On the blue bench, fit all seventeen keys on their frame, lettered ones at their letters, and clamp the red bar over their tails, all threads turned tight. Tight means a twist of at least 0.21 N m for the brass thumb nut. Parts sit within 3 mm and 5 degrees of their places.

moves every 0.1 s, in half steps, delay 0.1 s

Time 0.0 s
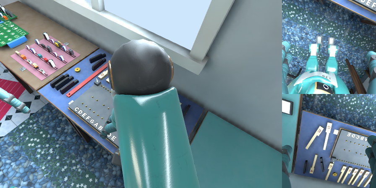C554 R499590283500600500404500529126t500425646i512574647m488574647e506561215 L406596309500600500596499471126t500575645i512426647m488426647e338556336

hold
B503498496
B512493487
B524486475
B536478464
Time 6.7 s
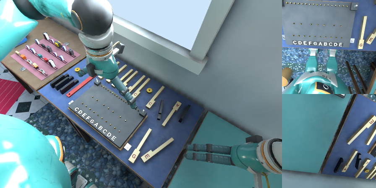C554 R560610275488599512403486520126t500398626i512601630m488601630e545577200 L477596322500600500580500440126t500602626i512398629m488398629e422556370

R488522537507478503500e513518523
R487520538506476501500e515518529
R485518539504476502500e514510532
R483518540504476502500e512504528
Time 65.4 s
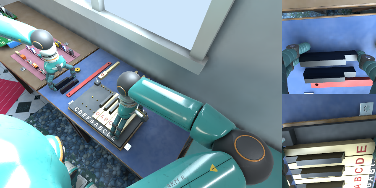C554 R494643321500600499438499421126t500418641i512582643m488582642e546570270 L413650374500600500568501574085t500555646i512460647m488444646e340574378

Rt500511505i500490504m500491504 Lt500497500i500497500m500511501
Rt500508504i500493503m500493503 L500498500t500498500i500498500m500510501
Rt500503501i500498501m500498501 L500490500i500499500m500509501
R500498500t500500499i500501500m500501500 L503478498t500498501i500498500
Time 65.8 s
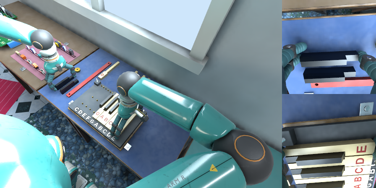C554 R494643321500600499438499421126t500417641i512581642m488582642e546570270 L413650373500600500568500574090t500557645i512454647m488445646e340574378

R500496500t500498499i500502499m500502499 L517462493m500507500
R500492500t500497498i500503498m500503498 L535452484
R501488502t500496497i500504497m500504497 L565448471t500493501i500501500m500507500
R503484508i500505496m500503497e498484501 L589448460t500492501i500502500m500508501
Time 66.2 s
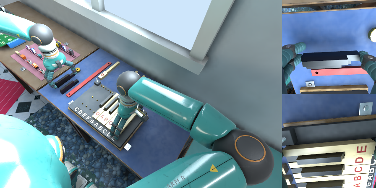C554 R494642321500600499438499421126t500415639i512584641m488584641e546570270 L416642372500600500568500574092t500560645i512453647m488447646e342572379

R507478524t500497498i500503497m500502498 L604450454
R507474543500498500500 L609454451503500501500m500509500e634494528
R511468563500496500500 L612466449i500501500m500510500
R515462579500496500500m500501500 L612482449t500493500
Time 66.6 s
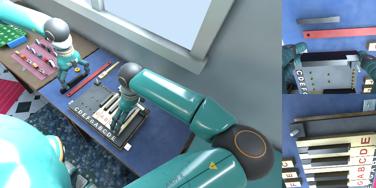C554 R495637326500600499439499421126t500411637i512588638m488587638e545567272 L438631362499600501568500573091t500558646i512454647m488446647e367573387

R518460594502496499500 L598514456
R518460601502494499500e463488556 L578540465t500494500m500509500
R516466593502494499500 L544548480t500496501i500499500m500508501
R515470579 L516538492502500499500i500498500
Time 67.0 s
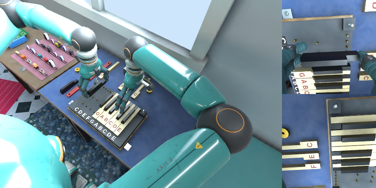C554 R498628346499600499442499419126t500411636i512588637m488588638e538565283 L459633352498600501568500573090t500558645i512455647m488446646e393576387

R511484555502498499500 L503520498t500497501m500507501
R506494534 Li500498500
R503500515 L500502500t500495500i500500499m500507500
Lt500492501i500502500m500508500
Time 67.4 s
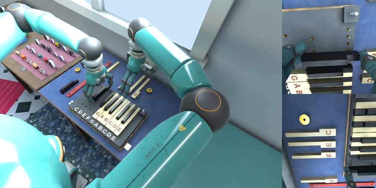C554 R501624358500600499443499418126t500411636i512588637m488588638e532565291 L462638351499600502568500573092t500559646i512453647m488447647e396579387

Lt500491501m500509500
Lt500492500
Lt500495500i500499500m500508500
L497504499t500496500
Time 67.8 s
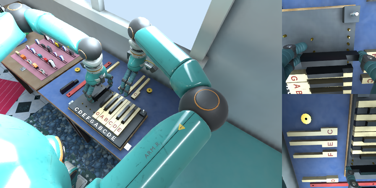C554 R501624359500600500443500418126t500411636i512588637m488588638e532565291 L461638351499600502568500573090t500557645i512455647m488446646e396579387

L496508498499500498500t500497501i500498500m500508501
L498512497m500507501
L499510498
L499510498i500499500m500506500
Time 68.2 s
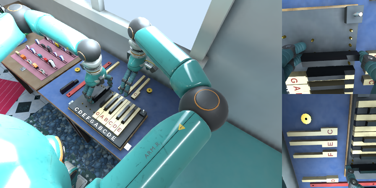C554 R501624359500600500443500418126t500411636i512588637m488588638e532565291 L461640351500600501568499573092t500559645i512453647m488446646e395580387

L500510500t500496500m500505500
L500510500t500499500i500501500m500502500
L500508500t500501500i500499500m500499500
L500506500
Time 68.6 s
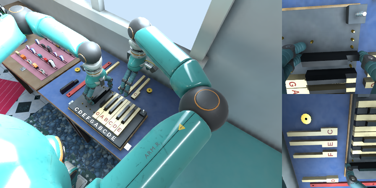C554 R501624359500600500443500418126t500411636i512588637m488588638e532565291 L461642351500600501568499574093t500559645i512453647m488446646e395581387

hold
hold
L500502500t500505500i500494500m500495500
L500500500t500508500i500483500m500489500
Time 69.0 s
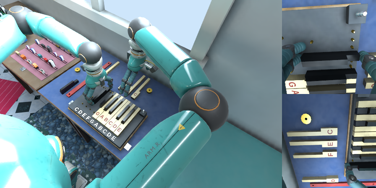C554 R501624359500600500443500418126t500411636i512588637m488588638e532565291 L461642351499600501568500573094t500560645i512453646m488445646e395582387

L500498500t500505500i500480499m500490500
R498500501 L500494500500500500500t500500501i500482498m500496500
R493508507 L500488500t500497500i500495499m500501500
R483518518 L498480501t500499500m500499500
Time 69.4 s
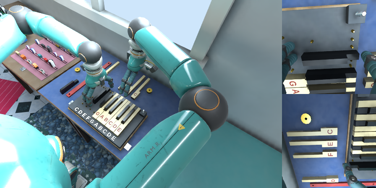C554 R501625359500600500443500418126t500411636i512588637m488588638e532565291 L461641351499600501568500573114t500566646i512433646m488436646e395581387

R472538541 L489466505t500501500i500503501m500499500
R465554562e448530559 L476454511t500502500
R470566581e432540567 L451454521e444466506
R479566587500500500500e421548565 L426460530e416468508
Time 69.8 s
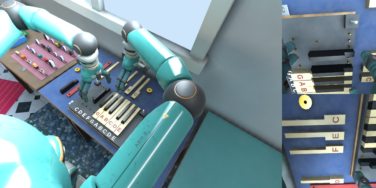C554 R494634370500600499443499418126t500411636i512588637m488588638e525570299 L457633352499600501568500573114t500566646i512435646m488435646e392578387

R489556563 L409476540e393476502
R496540534 L399494544498500501500
R501520512 L396512543
R501506502 L401528540498500501500
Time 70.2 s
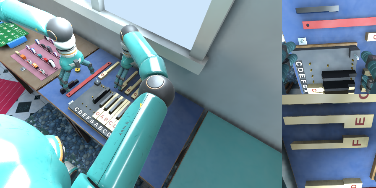C554 R492645381500600499443499418126t500411636i512588637m488588638e511579310 L437629361500600500568500574114t500566646i512435646m488435646e370572387

L419544533
L442552525
L468546514
L487532506
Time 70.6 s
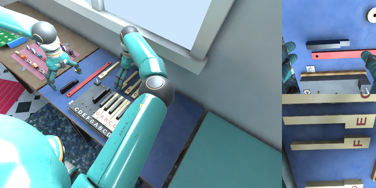C554 R492645381500600499443499418126t500411636i512588637m488588638e511579310 L421639367500600500568501574114t500566646i512435646m488435646e348573382

L497516502
hold
hold
R498502497 L500500500
R495506496
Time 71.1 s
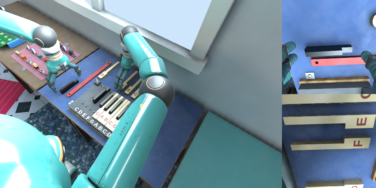C554 R492645381500600499443499418126t500411636i512588637m488588638e511579310 L420642368499600500568501574114t500566646i512435646m488435646e347574382

R496508498
R499508498
R500516500
R500522500t500503502i500498502m500494503
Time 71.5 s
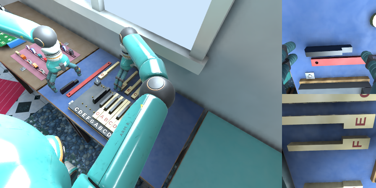C554 R491647380500600499443499418126t500411636i512588637m488588638e512580309 L420642368499600500568500574114t500566646i512435646m488435646e347574382

R500520500t500504503i500497503m500493504
R500514500i500496503
Rt500504503i500495504m500497503
Rt500504503i500494504m500498502
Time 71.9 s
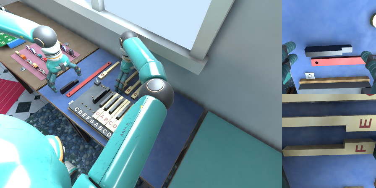C554 R492651380500600499443499418126t500414639i512586640m488583641e512582310 L420642368499600500568501574114t500566646i512435646m488435646e347574382

Rt500504502i500497502m500498501
Rt500513506i500490504m500490504
Rt500521508i500484506m500483506
Rt500518507i500486505m500485505
Rt500520508i500484506m500484506
Rm500484506
Rt500522508i500483506m500482506
Rm500483506
hold
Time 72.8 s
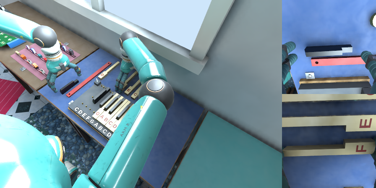C554 R492651380500600499443499418126t500417641i512581642m488580642e512582310 L420642368499600500568500574114t500566646i512435646m488435646e347574382

Rt500520508i500485506m500484506
hold
R500494500
R500482500t500518507i500486506m500485506
R500460500t500517507m500486506
R496442493t500516506i500487505m500487505
R481432472t500515506i500488505e520452484
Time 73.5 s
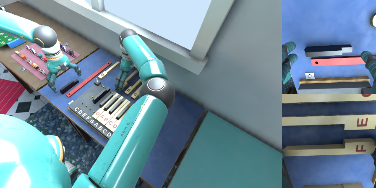C554 R492646380500600499443499418126t500417641i512581642m488580643e512580309 L420642368499600500568501574114t500566646i512435646m488435646e347574382

R465434449t500513505i500490504m500489504e533448473
R448448426e538454467
R437466410e539464464
R431484402t500515507i500489505m500488505e530470470
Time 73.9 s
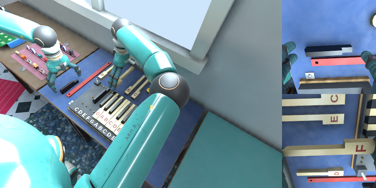C554 R484633370500600500443500418126t500417640i512581642m488580643e518570304 L420642368499600500568501574114t500566646i512435646m488435646e347574382

R433496403t500518507i500486505m500485505
R441506412t500519508m500484506
R448512426497500502500t500518507i500487505m500486506
R464518450t500517507i500488505m500487505
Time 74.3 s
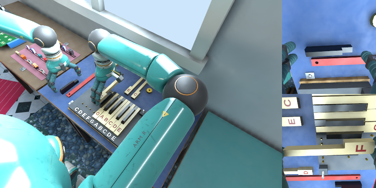C554 R470631350500600500443500418126t500417640i512581642m488580643e524565298 L420642368499600500568501574114t500566646i512435646m488435646e347574382

R480518470
R492512488t500515507i500489505m500487505
Rt500515506i500489504m500488504
Rt500514506i500490504
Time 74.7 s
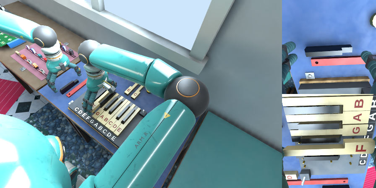C554 R465634342500600499443499418126t500417641i512581642m488580643e525566298 L420642368499600500568501574114t500566646i512435646m488435646e347574382

Rt500513505i500491503m500490504
Ri500490504m500489505 L500502500
R497502499t500515506i500489504m500488505 L500514500
R494504499502500499500i500489505m500487505 L500526500
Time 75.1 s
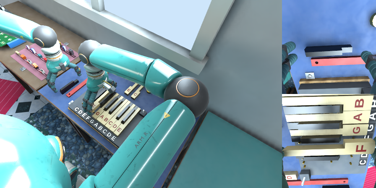C554 R465634342499600499443499418126t500417640i512581642m488581642e525567298 L420642368499600500568500574114t500566646i512435646m488435646e347574382

R496510501 L499528498
R498516501e500500500 L499526498t500496500i500505500m500505500
R500518500 L500520500t500488500i500512500m500513500
R500518500 L501514502i500512500
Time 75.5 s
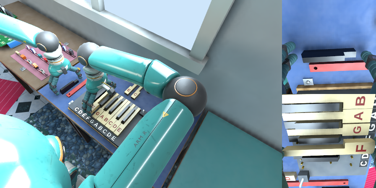C554 R464637342500600500443500418126t500417640i512581642m488580643e524567299 L420648368499600500568501573112t500565646i512436647m488436646e347577382

R500520500 L500508500t500491500i500505500m500505500
R500514500 Lt500503500
R500512500 Lt500500501i500504501m500507501
R500512500 Lt500493502i500509501m500512501
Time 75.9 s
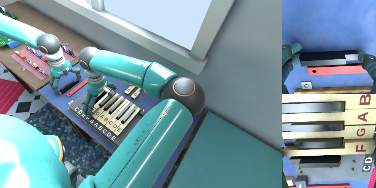C554 R464640342500600500443500418126t500417640i512581642m488580643e524569299 L420650368499600500568500574095t500557646i512446647m488443646e348577382

R500512500 Lt500486502i500512501m500514501
R500510500 Lt500486501m500512501
Lt500482500i500510499m500517500
R501502502 Lt500483499i500507499m500519500
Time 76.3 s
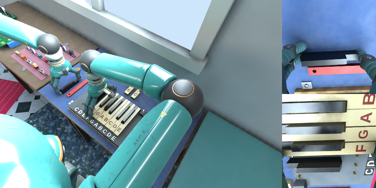C554 R464643342500600500443500418126t500417640i512581642m488580643e524570300 L420649368499600500568500574089t500556647i512455648m488445647e348577382

Li500507499m500521499
Lt500490500i500501500m500518500
Lt500494500i500497500m500515500
Lt500496500i500494500m500513501
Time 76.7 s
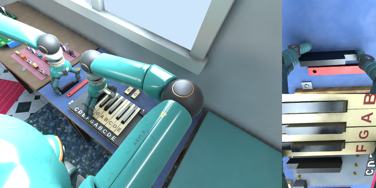C554 R464643342500600500443500418126t500417640i512581642m488580643e524570300 L420650368499600500568501574084t500555646i512462647m488444646e348577382

Rt500511505i500492503m500490504 Lt500498500i500493500m500511501
R500500500t500504502i500497502m500497502 Li500494500m500510501
R500498500t500499500i500501500m500501500 Lt500497500m500508500
R500496500t500498499i500502499m500502499 Lt500497500i500497500
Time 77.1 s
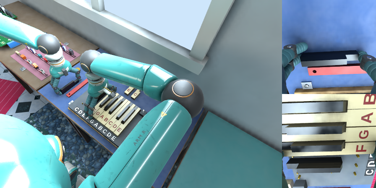C554 R464643342500600500443500418126t500416640i512582642m488582642e524570300 L420650368499600500568501574090t500558645i512455647m488446646e348577382

R500494500t500497498i500503498m500503498 Lt500498500m500507500
R501488502t500496497i500504497m500504497 L502490499i500498500
R505482504t500497497i500504497 L506476498
R518474517t500498498m500503497 L520460494t500497501
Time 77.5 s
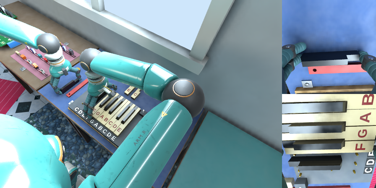C554 R464641343500600500443500418126t500412638i512586640m488585640e524570300 L420648368499600500568501574092t500559645i512453647m488447646e348577382

R536470531500502500500 L539448486
R556470547500504500500i500501499m500502499 L565436478m500505501e569486521
R569472560e507490493 L585432472t500496501m500506501e598484521
R578476570500504500500e501496497 L600440466503500501500t500494501i500501500e622488520
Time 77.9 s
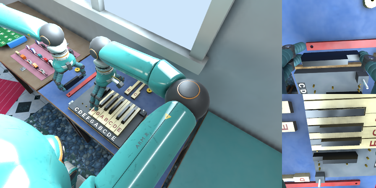C554 R474635351500600499442499419126t500411636i512588638m488588638e526568298 L431636364499600500568500574093t500559645i512452647m488447646e356575385

R585484576500504500500e496504505 L607458462t500492501i500502500m500507501e629492510
R586504575500504500500e490516514 L595500465501500502500t500491501i500503500m500508500e615510502
R582522572e483526521 L576538473t500491501i500503500m500509500
R565546557502502499500e485536520 L543548485502500499500t500493500
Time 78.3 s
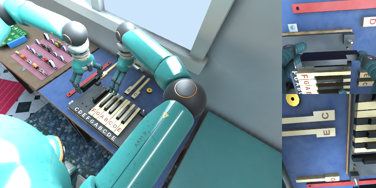C554 R492633366499600498440498420126t500411636i512588638m488588638e525569299 L452631356498600501568501573090t500558646i512454647m488446646e383574388

R543560539502502499500 L516538494i500501500
R521554520 L502520499t500496500i500499500
R507536507 Li500498500m500508501
R501518502 Lt500497501m500507501
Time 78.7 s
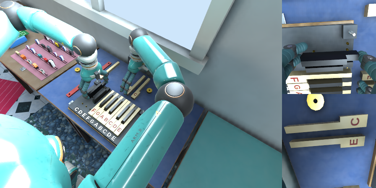C554 R501644374499600498439498421126t500411636i512588638m488588638e521577303 L456638355498600502568499574090t500558645i512455647m488446646e390578388

Lt500497501i500498500
Li500498500
Lt500497500m500506500
R500502500 Lt500496500
R500506500 L496504498t500495500i500501500m500507500
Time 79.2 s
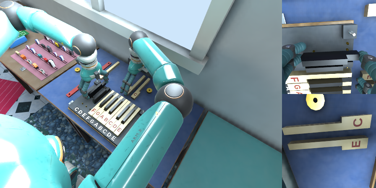C554 R501645374499600499439499421126t500411636i512588638m488588638e521578303 L456638355499600502568499573092t500559645i512453647m488447646e389578388

R500510500 L495510496498500501500t500494501
R500518500 L496512498
R500524500t500502502i500495503m500494504 L500510500
R500520500t500508506i500495504m500493504 L500510500t500495501
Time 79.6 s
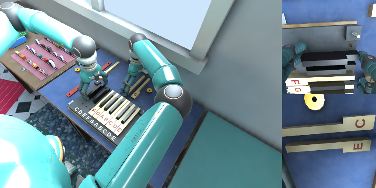C554 R501648374499600499439499421126t500411636i512588638m488588638e521579303 L455640355498600501568500573091t500558645i512453647m488446646e389579388

R500512500t500503503i500495504m500493504 L500510500t500497500m500505500
R500506500t500505503i500495503 L500508500t500499500m500502500
R500504500t500503501i500497501 L500508500t500501500i500499500m500499500
Rt500509504i500494502m500494503 Lt500501500
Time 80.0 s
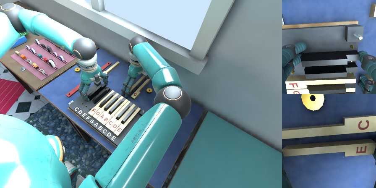C554 R501650374499600499439499421126t500415640i512582642m488583641e521581303 L455642355498600501568500573092t500559645i512453647m488446646e389581388

Rt500514506i500490504m500488505
Rt500515506i500489504m500487505 Li500499500
hold
Ri500489504m500488505
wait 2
Rt500521508i500484506m500482507 Lt500507500i500487500m500492500
Rt500524509i500482507m500480508 L500498500t500509500i500485500m500491500
Ri500481507 L500496500t500505500m500494500
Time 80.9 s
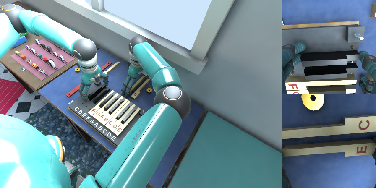C554 R501651374499600499439499421126t500417640i512581642m488581642e521581303 L455642355498600501568500573097t500561645i512450647m488443646e389581388

Rt500525509m500480507 L500492500t500499500
Rt500524508i500482506 L501488502
Rt500522508i500483506m500482506 L502480503t500499500i500497499m500498500
Rt500520507i500485506m500483506 L503470512t500509500i500489500m500490500
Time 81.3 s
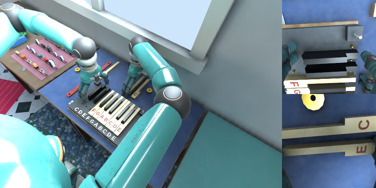C554 R501650374499600499439499421126t500418641i512580642m488581642e521581303 L455640355498600501568500573110t500565645i512438647m488437646e389580388

R500502500m500484506 L506462527500498500500t500517497i500482496m500484497
R500494500t500519507 L514466556500496500500t500520493i500477491m500478491
R500480500 L521472582499494498500t500515492
R500458500t500518507i500486505m500485506 L527480598497492499500t500510494m500489494
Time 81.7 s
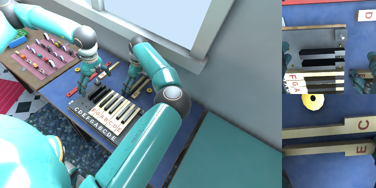C554 R501650374499600499439499421126t500418641i512581642m488581642e521581303 L457633361498600501567500574126t500580643i512421643m488422643e388577388

R495438496e503462493 L528490606497492499500t500506496
R473428482t500517506e505450489 L528510609499492498500t500502498
R449430464i500487505m500486505e509450484 L526530603502494499500
R425448446e512462482 L521552578502496499500
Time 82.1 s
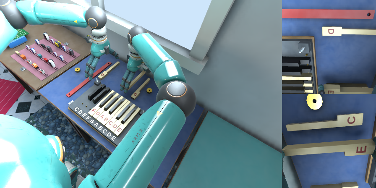C554 R498638372499600499439499421126t500418641i512581642m488581642e522574302 L463631384499600499562502578126t500590636i512412638m488412638e388577388

R408474432t500520508i500484506m500483506e508472487 L513564549502496499500
R402494426t500523509i500482507m500481507e501480494 L507554524
R402502429t500524509i500481507e491484504 L501536509
R409512433t500523508i500482506m500482507e485490510 L500520500500500500500
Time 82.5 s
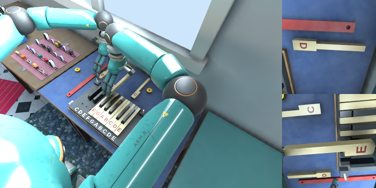C554 R479631359500600500439500421126t500417641i512580642m488581642e524566299 L466642397499600499560501580126t500589636i512412638m488411638e392583388

R420514443498500501500t500520507i500484505m500484506
R445516457t500518507i500486505m500485506
R467514476t500517506i500487505m500486505
R486508490
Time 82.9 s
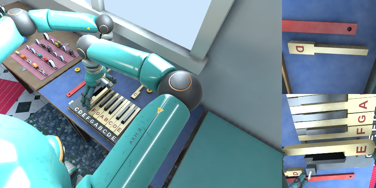C554 R462633346500600500439500421126t500417641i512580642m488581642e521565301 L466645397499600499560501580126t500589636i512412638m488411638e392584388

hold
Rt500518507i500486506m500485506
Rt500522508i500483506m500482506
Rt500524509i500481507m500481507
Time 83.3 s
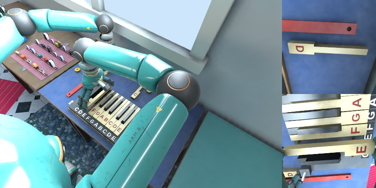C554 R461634345500600499439499421126t500417641i512581642m488581642e520566301 L466645397499600499560501580126t500589636i512412638m488411638e392584388

R500502500 L499506498
Rt500523508i500482506 L499514498
R497508499t500521507i500483506m500483506 L497522499
R497516499t500519507i500485506m500485506 L500524500t500498502i500505504m500505504
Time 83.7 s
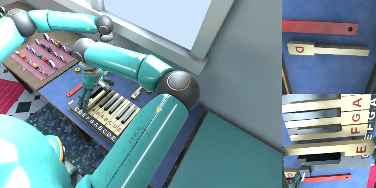C554 R461635345499600499439499421126t500418641i512580642m488581642e521566301 L466646396499600499560501580126t500589636i512412638m488411638e392585388

R500520500t500518507 L500520500t500492506i500506504m500506504
R502518499t500517506i500486505m500486505 L500514500t500497503i500507504m500506504
R502516499503500501500t500516506i500487505 L500508500t500495503i500505503m500506503
R500516500t500515506m500487505 Lt500496501i500505502
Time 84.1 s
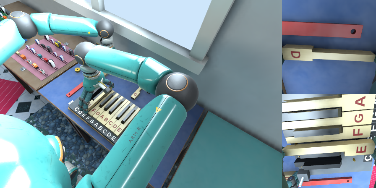C554 R461638345500600499439499421126t500418641i512581642m488581642e521568302 L466651396499600499560501580126t500585640i512416641m488416641e392587388

R500514500500500500500t500517507 Lt500486506i500511505m500510504
R500512500t500518507i500486505m500486506 Lt500478509i500518507m500517507
R501510502t500519507 Lt500475509i500520507m500520507
R501510502m500485506 Lt500475509i500520507
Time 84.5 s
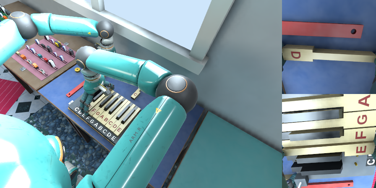C554 R461642345499600500439500421126t500417640i512580643m488581642e521570302 L466651396499600499560501580126t500583641i512418642m488419642e392587388

hold
Ri500485506 Lt500476508m500518506
Rt500520508i500484506m500483506 Lt500477508i500518507m500517506
hold
Rt500519508m500484506 Lt500479508i500517507m500515506
Rt500518507i500486506m500485506 Lt500480507i500516506
Rt500513505i500490504m500490504 Lt500482507i500515506m500513505
Rt500504502i500497502m500497502 Lt500483506i500514505m500513505
